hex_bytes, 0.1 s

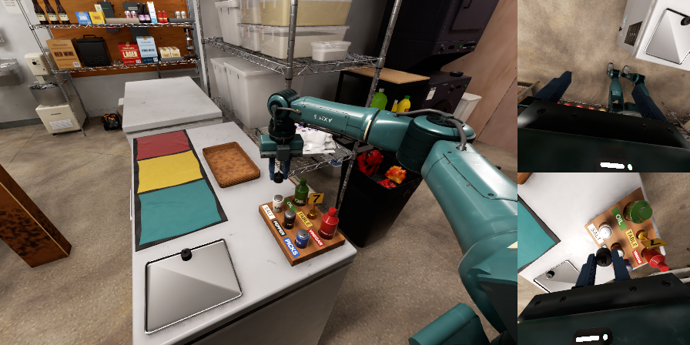R 58 382 523, -1 100 1, 100 1 9, 28. L -408 223 64, 0 100 1, 91 -1 41, 110. Base. Head -24 36. Camera 1408, 0 58 81, 100 0 0

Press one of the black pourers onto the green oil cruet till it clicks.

8688C57FB7F47FE864FFF800800800800800800000800800800800800
